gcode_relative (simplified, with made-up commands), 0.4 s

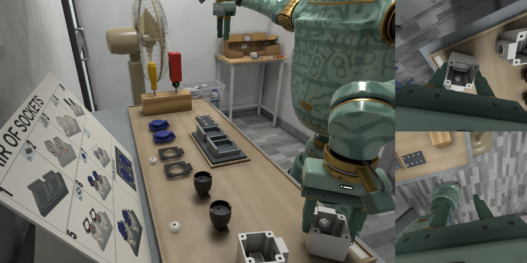R 347 -308 1121, 0 0 -100, 0 -100 0, 54. L 476 462 890, 1 -1 -100, 81 -59 1, 57. Base. Camera 779 697 1236, -27 -85 -44, -95 31 -2

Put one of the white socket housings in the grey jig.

T2 G91 G1 X7.3 Y-62.4 Z14.8 A-0.1 B0.0 C-9.3 S48.0
